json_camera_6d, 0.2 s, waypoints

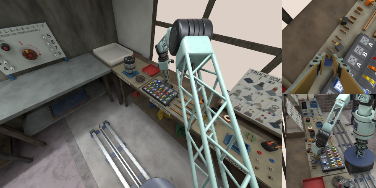R 279 -148 1030, 32 68 66, -30 73 -61, 26. Base. Camera 710, 0 -67 -74
{"arm": {"position": [0.279, -0.148, 1.030], "rotation": [0.899, -0.002, -0.437, -0.297, 0.731, -0.614], "gripper": 0.026}, "base": [0.000, 0.000, 0.000]}

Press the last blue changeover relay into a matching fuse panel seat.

{"arm": {"position": [0.270, -0.149, 0.999], "rotation": [0.931, 0.063, -0.360, -0.291, 0.723, -0.626], "gripper": 0.002}, "base": [0.000, 0.000, 0.000]}
